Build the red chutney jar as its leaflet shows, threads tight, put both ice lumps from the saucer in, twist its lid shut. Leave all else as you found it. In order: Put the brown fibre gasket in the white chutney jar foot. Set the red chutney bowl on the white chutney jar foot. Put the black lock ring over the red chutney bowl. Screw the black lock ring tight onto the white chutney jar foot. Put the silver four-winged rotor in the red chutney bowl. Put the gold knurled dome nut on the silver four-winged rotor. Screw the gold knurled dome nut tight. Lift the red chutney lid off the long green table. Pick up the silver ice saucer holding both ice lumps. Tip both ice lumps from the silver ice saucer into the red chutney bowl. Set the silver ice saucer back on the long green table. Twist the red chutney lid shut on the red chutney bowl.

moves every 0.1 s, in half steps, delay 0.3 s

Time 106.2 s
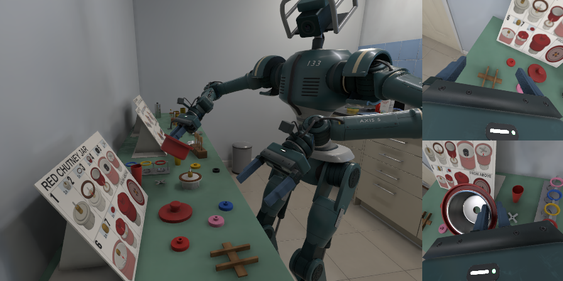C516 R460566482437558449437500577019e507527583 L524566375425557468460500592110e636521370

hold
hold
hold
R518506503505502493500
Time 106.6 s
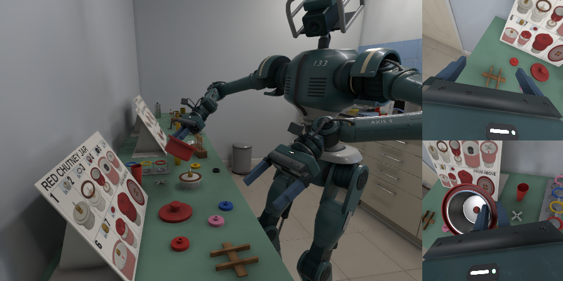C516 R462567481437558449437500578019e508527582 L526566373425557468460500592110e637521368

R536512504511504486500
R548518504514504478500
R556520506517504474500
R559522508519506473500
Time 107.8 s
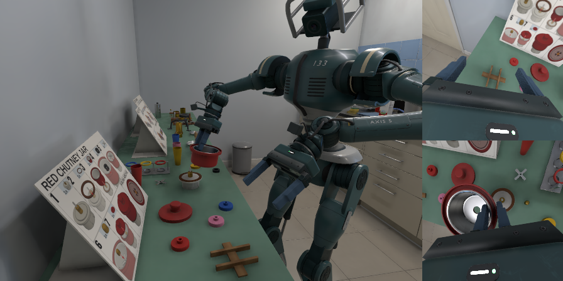C516 R486575484460587472444500583019e504528574 L526566373425557468460500592110e637521368

hold
R502500500
hold
hold
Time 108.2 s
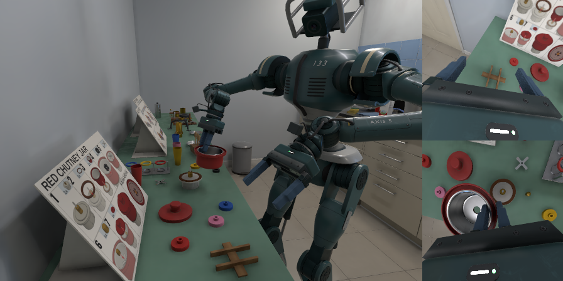C516 R490577485465591476445500583019e503529572 L526566373425557468460500592110e637521368

R500500500500500498500
hold
hold
R475500514498500498500
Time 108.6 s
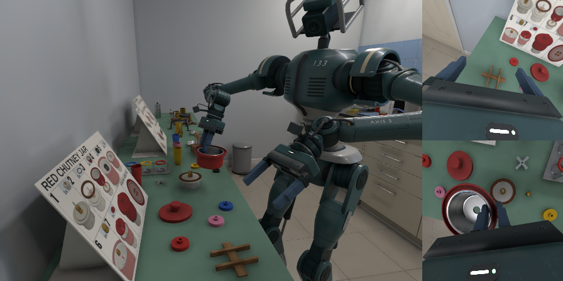C516 R490577485465591476445501583019e503529572 L526566373425557468460500592110e637521368

R450504528497500495500
R437506538495500493500
R434508539495500493500
R435514537497500493500
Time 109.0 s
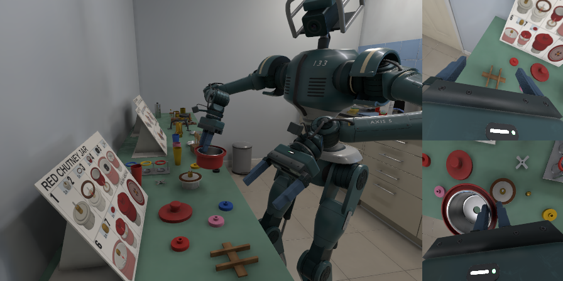C516 R488577486466591476444501583019e503528573 L526566373425557468460500592110e637521368

R442520532497500495500
R464528520496500497500
R484534509
R498530502
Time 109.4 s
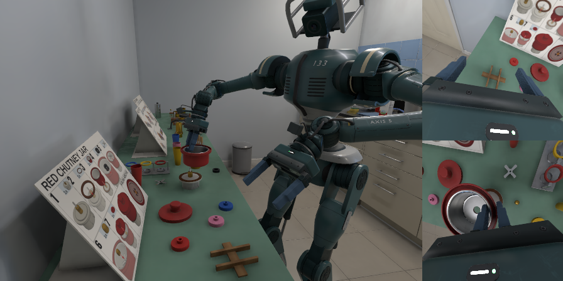C516 R475579494471592474445506583019e506525581 L526566373425557468460500592110e637521368

R500522500
R500512500
hold
R502500498
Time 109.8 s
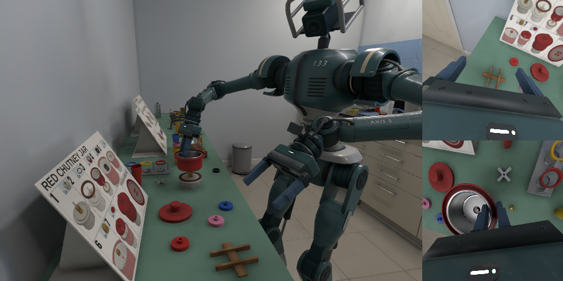C516 R469586497473592473445508583019e508526582 L526566373425557468460500592110e637521368

hold
R500500500500500498500
R500500500
hold
